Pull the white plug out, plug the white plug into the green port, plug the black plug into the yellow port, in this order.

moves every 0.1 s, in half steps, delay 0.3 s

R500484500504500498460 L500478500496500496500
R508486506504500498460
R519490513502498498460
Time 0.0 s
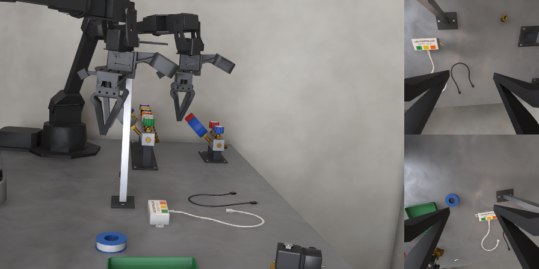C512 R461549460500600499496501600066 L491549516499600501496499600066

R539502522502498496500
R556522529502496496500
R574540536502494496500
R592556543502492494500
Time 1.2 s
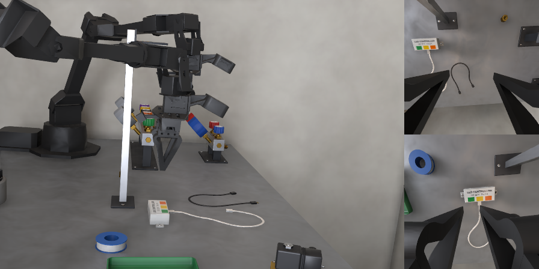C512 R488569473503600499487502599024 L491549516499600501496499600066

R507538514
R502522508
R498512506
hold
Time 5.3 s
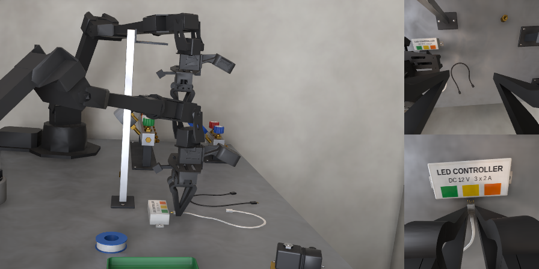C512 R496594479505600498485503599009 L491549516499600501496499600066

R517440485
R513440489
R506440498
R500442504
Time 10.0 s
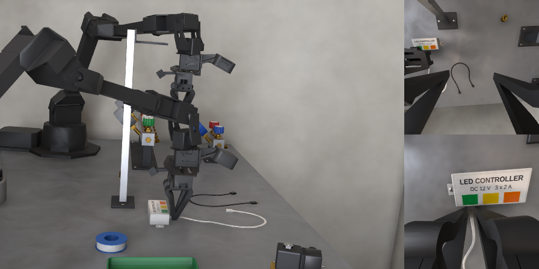C512 R494594473504600498485503599009 L491549516499600501496499600066

hold
R475454523508496498500 L512476505498500498471
R501444510510500495514 L523474513
R508442508510500493500 L538472530
R510440507 L552476545
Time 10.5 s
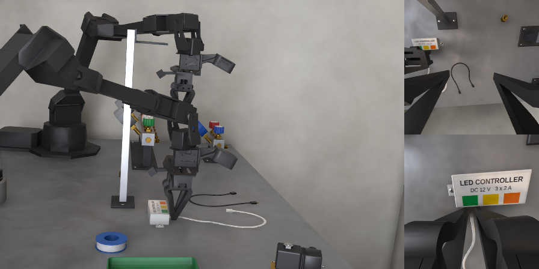C512 R494594473505600498485503599009 L491549516499600501496499600066

L569486552498496494500
L581502553497494490500
R514432509 L592528545497490484500
R514420509 L598554532495488480500
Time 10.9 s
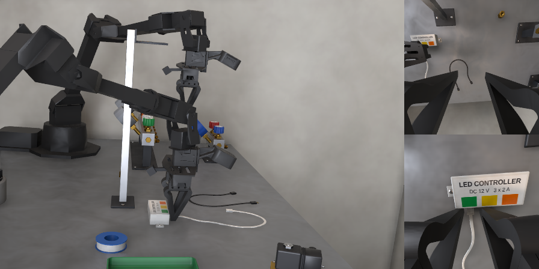C512 R493593473505600498485502599023 L495547519499600501497499600037

R516398505510498493500 L599576516495484476500
R518380499511494491500 L596592499496484472500
R517372483509474490500 L593594479496482468500
R512372463509452490500 L588586461496484466500
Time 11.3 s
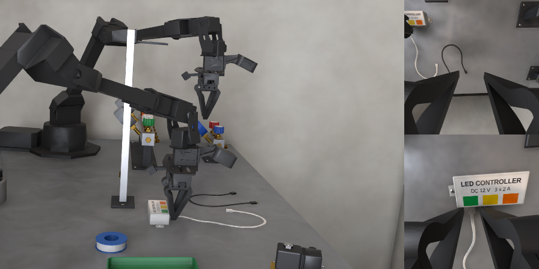C512 R493593473504600498485503599023 L508550526505600500493501600037

R507378444506434492500 L582574439496482462500
R502386432504426492500 L577558420496482458500
R498402430502424492500 L567538412498482458500
R494416434502422494500 L555528417500484464500
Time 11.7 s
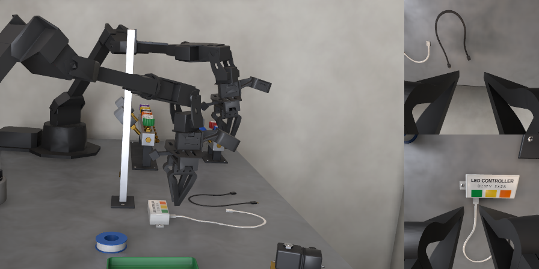C512 R494583470505600498473503596023 L523566525520598500483504599037

R493432440502422494500 L544526434500490472500
R495446444502422494500 L533526454499494480500
R495452448502422494500 L525526477
R495456450502422494500 L519522491498498492500
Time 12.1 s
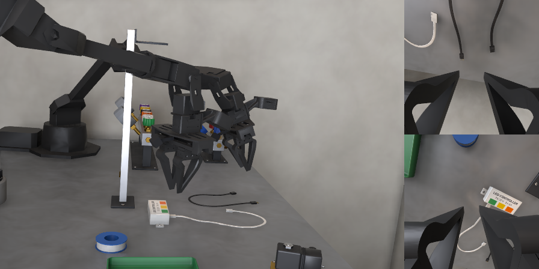C512 R494574460505600498435505576023 L533576513538592503474508596037

R497456450504420494500 L514512499
R497454450504420494500 L510502501
R497452450504422494500 L508496500
R495448452504424494500
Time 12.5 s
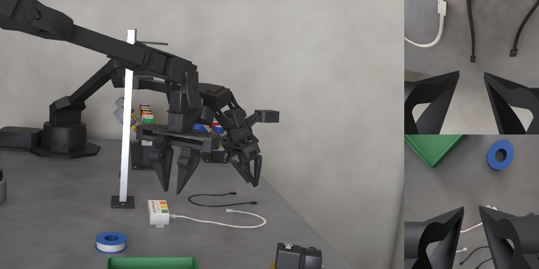C512 R492572451505600498408505539023 L536583509544590505472509595037

R497448456504428494500
R496448462504436494500
R498452470504450492500
R499456478504466492500
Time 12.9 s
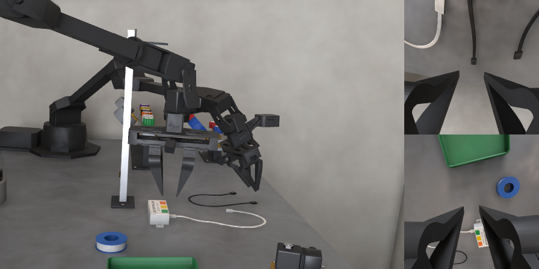C512 R491571443504600498400504494023 L537585509544590505471509595037

R501460486506480492500
hold
hold
hold
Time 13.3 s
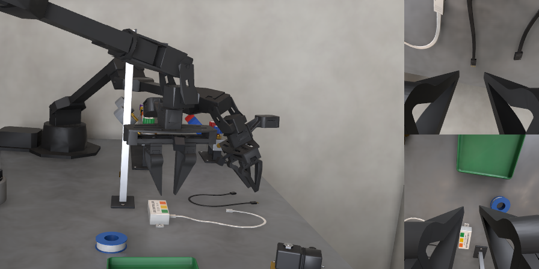C512 R490569438504600499407503463023 L537586509544590505471509595037

L510494505498496496485
L512504507496494494500
L514518507496494494500
L512530505496494494500
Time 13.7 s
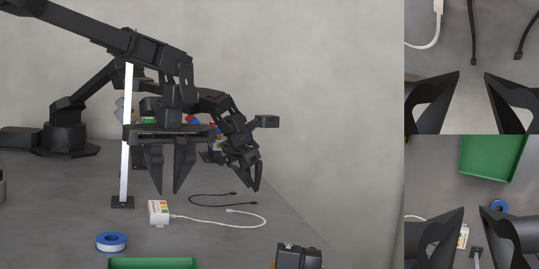C512 R490568437504600499409503460023 L537586509544590505471509595037

L506528500
L502524496
L500512494
L498504492498502498500
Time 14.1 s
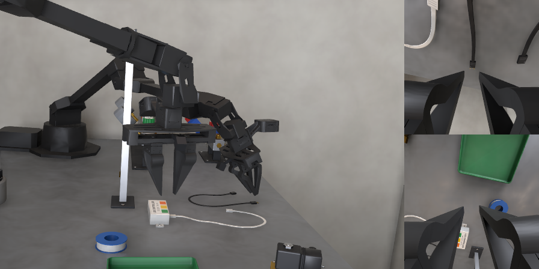C512 R490568437504600499409503460023 L538589509545589505469511594022

hold
hold
hold
L498496494498502498495
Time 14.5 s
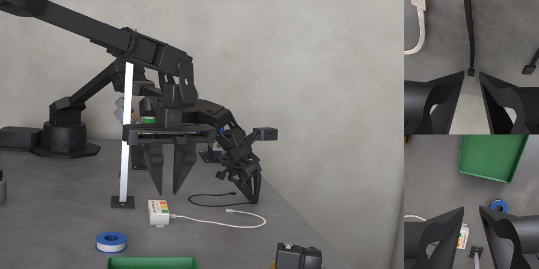C512 R490568437504600499409503460023 L538593509546589506468511594023

hold
hold
L500496492496500500495
hold
L500496492496500500495
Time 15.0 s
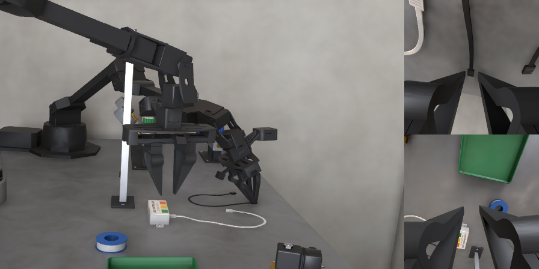C512 R490568437504600499409503460023 L538594510546588506468510594019

hold
L500496492498500498497
hold
hold
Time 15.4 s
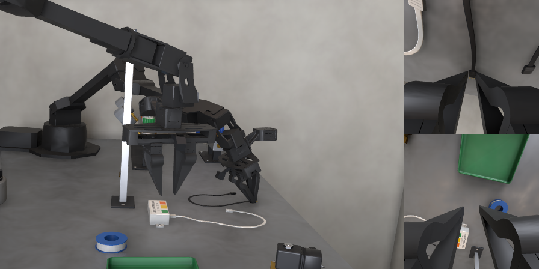C512 R490568437504600499409503460023 L538594510546589506468510594011

hold
L500496492498502498497
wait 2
L502468492496500496495
L503442490494500492500
L505426490
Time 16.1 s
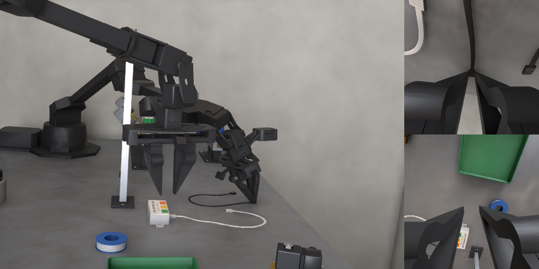C512 R490568437504600499409503460023 L538594509546588506468511594009

L503414486492502492500
L499408482492510492500
L493402474493520490500
L480402463493534488500
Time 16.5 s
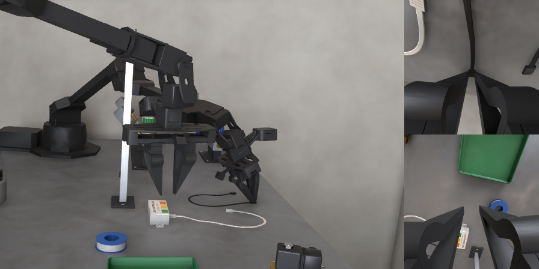C512 R490568437504600499409503460023 L538594510546588506468510594009

L467408454493548488500
L453412447493560488500
L447414443493566488500
L443418441493568486500
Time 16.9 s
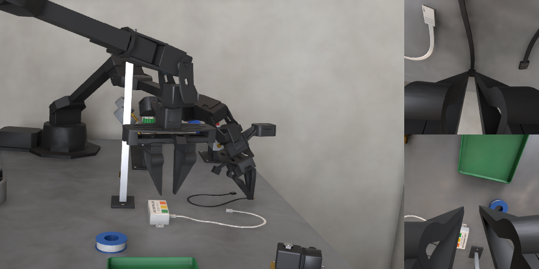C512 R490568437504600499409503460023 L535590507546589502479509597009

L441422441493568486500
L439428440493568486500
L439430442493568488500
L441432443491568487500
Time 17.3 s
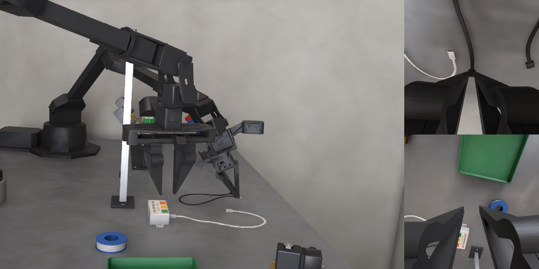C512 R490568437504600499409503460023 L526588500545588486515508599009

L441434443491568487500
L443438443491568487500
L441446445493568488500
L439466448494566492500
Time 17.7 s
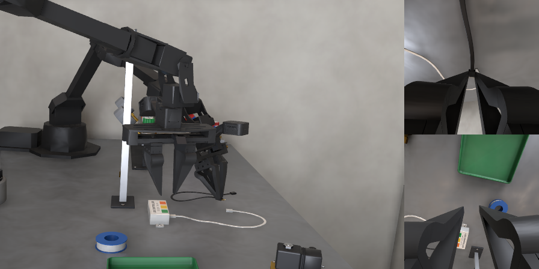C512 R490568437504600499409503460023 L516587492538588470552506585009

L439486452496564494500
L448488457494554494500
L460492464496542496500
L473502476496526498500
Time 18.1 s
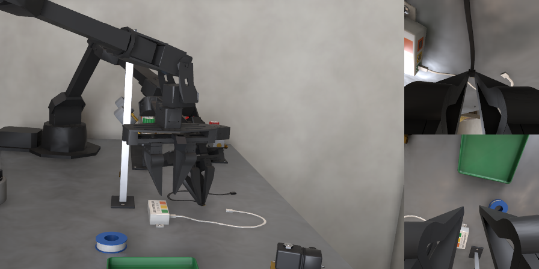C512 R490568437504600499409503460023 L506588485526587459580504559009

L485512487
L494514492
L498512496
L500508496
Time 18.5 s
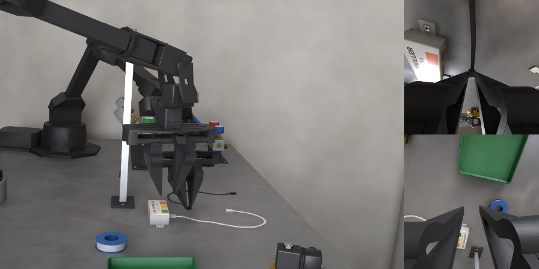C512 R490568437504600499409503460023 L500589481517586453592503540009

L500502496
L500498496
hold
hold
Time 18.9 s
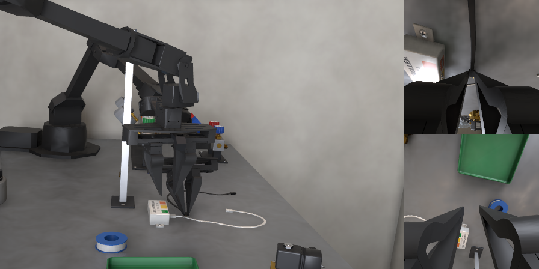C512 R490568437504600499409503460023 L500592481517586453592504539009

L506468494494500496500
hold
hold
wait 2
L506468494
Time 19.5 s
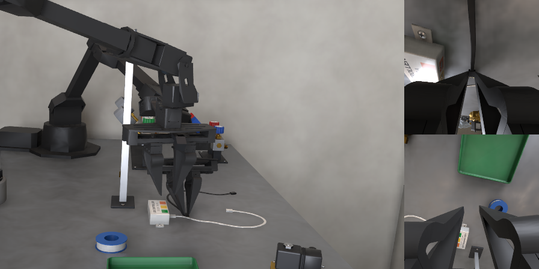C512 R490568437504600499409503460023 L500593480517586452592504539009

hold
hold
L506468494494500496515
hold
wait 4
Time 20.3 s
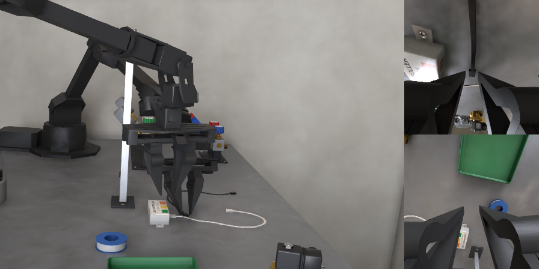C512 R490568437504600499409503460023 L500593480516586452592504538023

L508442492
R502468502506500494500 L508418492490500493500
L512398495
R504470504506500494514 L518382501
R503480514504500496500 L531380516490494491500
R505492526502500498500 L542394534490488491500
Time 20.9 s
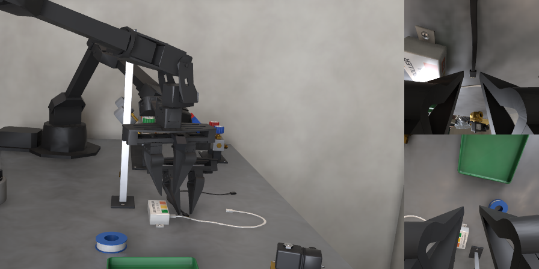C512 R490568437504600499409503460023 L499592481515587453592505538024

R509498549 L561408554490484491500
R512508569 L574416570490480493500
R519512591502500498500 L583424587492476494500
R524516610504498496500 L589424597492476494500
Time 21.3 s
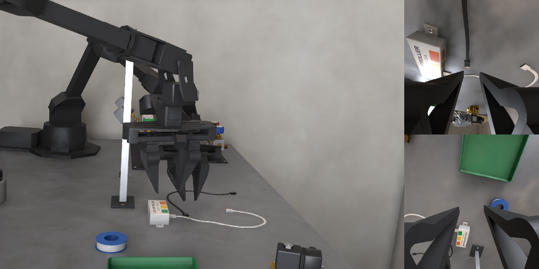C512 R491568438505600500409504460037 L502585484517586453591505541024

R525522620504498494500 L592420601492474494500
R525526626 L596422602492474494500
R525526630 L594440600494474496500
R523526630504498496500 L593454595496474496500
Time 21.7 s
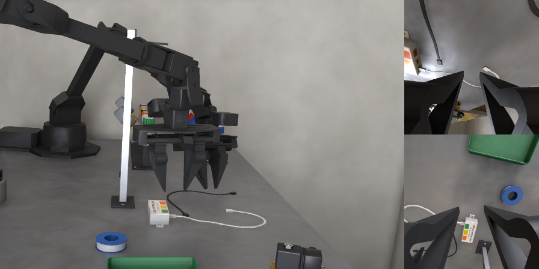C512 R493571451505600500408504460037 L514582497522586454586505551024

R519524619 L583462585498478496500
R516522603504500496500 L572468574498480498500
R512524579504500496500 L555476557498486498500
R509528555 L540480540498490498500
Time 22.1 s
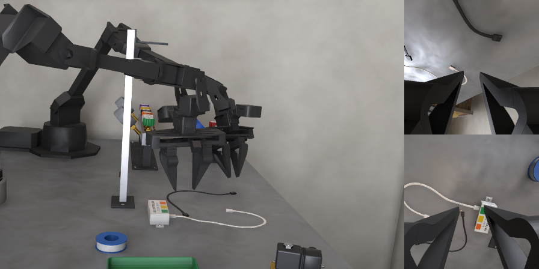C512 R497577470506600501409506460037 L527579513527586458578506562024

R504526532 L527480524
R501522518
R499512512
R499504510
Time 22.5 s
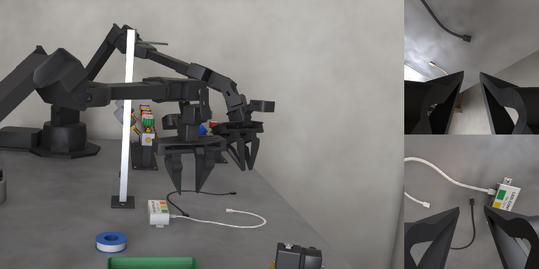C512 R499583482507600501409507459037 L535577522530587460573507568024

R500502506
hold
hold
hold
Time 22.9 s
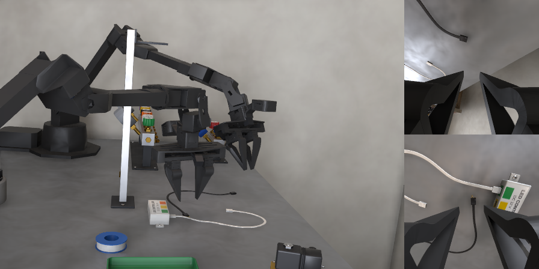C512 R499586483507600502409507459037 L536577523530587460573507569024

hold
R498478508506502496486
R495472512508504494500
R491504510506506496500
R492534506504506498500
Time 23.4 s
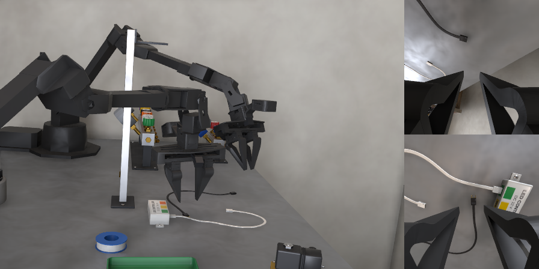C512 R499587483507600502409507459037 L536577523530587460573507569024

R498538502
R504528500
R506516500502502498500
hold
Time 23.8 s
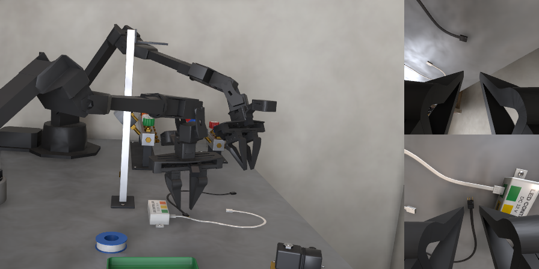C512 R498593483507600502408507462023 L536577523530587460573507569024

R504510498
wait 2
R504510498500502500495
hold
R506510500500500500495
hold
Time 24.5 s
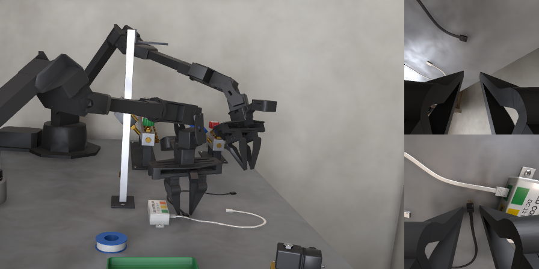C512 R498595483508600503407508463024 L536577523530587460573507569024

R508510500502500498495
hold
R510510501502500498495
hold
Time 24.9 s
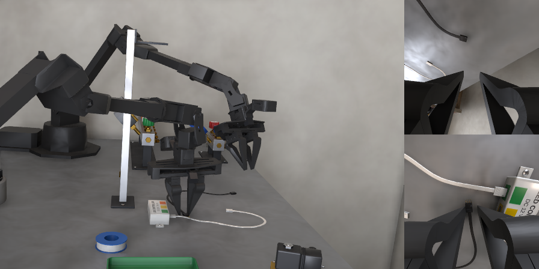C512 R497595483507600502407507463017 L536577523530587460573507569024

R510510501502500498497
hold
hold
hold
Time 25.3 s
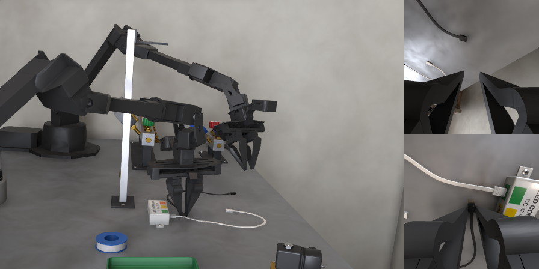C512 R497595483507600502407507463011 L536577523530587460573507569024

R506476506504500498495
R501446512508500496495
R501428514508500496495
R503416516
R507410512510510495500
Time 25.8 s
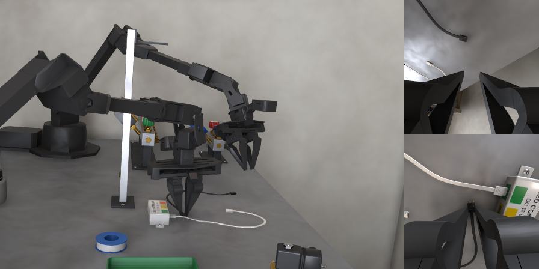C512 R497595483507600503407508463009 L536577523530587460573507569024

R512414507510522495500
R510420499512542495500
R510424495512556495500
R512424493514566493500
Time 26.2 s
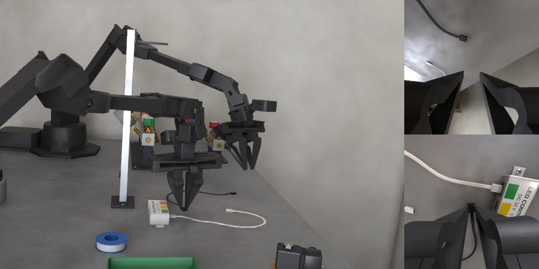C512 R497591484506600502407507464009 L536577523530587460573507569024

R512426493514572493500
R512430495514574493500
R514434497514574493500
R514442497514574493500
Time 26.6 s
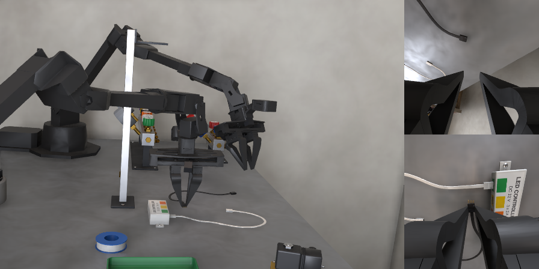C512 R497589482506600501401506491009 L536577523530587460573507569024

R514450497514574493500
R514456497512576495500
R516456499512576495500
R516442499514576493500
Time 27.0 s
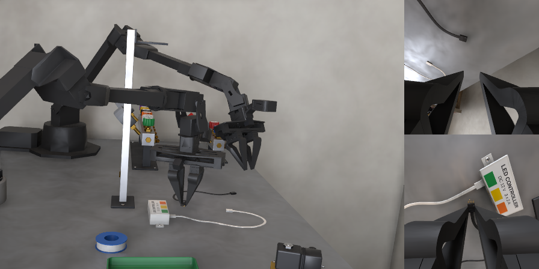C512 R498588481507600501406506532009 L536577523530587460573507569024

R516436499514574493500
R516454499512574493500
R514478499508574494500
R510490507508570494500
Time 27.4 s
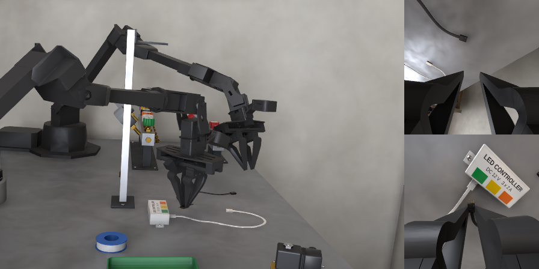C512 R499589479507600500428506569009 L536577523530587460573507569024

R505494514508562494500
R501482520510546495500
R495464524514530493500
R493460522513516491500
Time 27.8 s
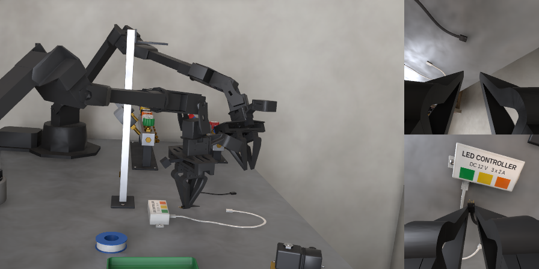C512 R500589479508600499462504592009 L536577523530587460573507569024

R489460513
R489454509
R492444508
R495438510
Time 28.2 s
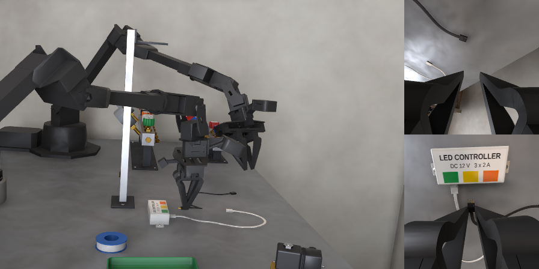C512 R499591480509600499483502599009 L536577523530587460573507569024

R497438510
hold
hold
hold
